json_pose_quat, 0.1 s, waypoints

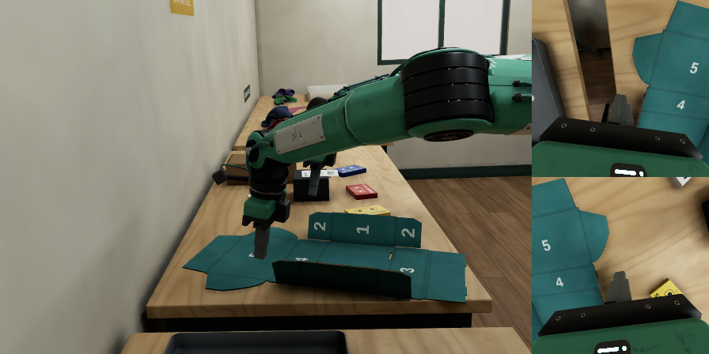R 739 -141 908, 16 2 -99, -1 -100 -2, 0. L 740 267 908, 16 -3 -99, -1 -100 3, 0. Base. Camera 403 1151 1316, 33 -91 -26, -94 -32 -5
{"right": {"position": [0.739, -0.141, 0.908], "rotation": [0.012, -0.997, 0.004, -0.081], "gripper": 0.000}, "left": {"position": [0.740, 0.267, 0.908], "rotation": [0.014, 0.996, -0.004, 0.082], "gripper": 0.000}, "base": [0.000, 0.000, 0.000]}

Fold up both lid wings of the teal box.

{"right": {"position": [0.833, -0.147, 0.896], "rotation": [0.004, -0.994, 0.005, -0.110]}, "left": {"position": [0.837, 0.272, 0.897], "rotation": [0.006, 0.991, -0.006, 0.133]}}
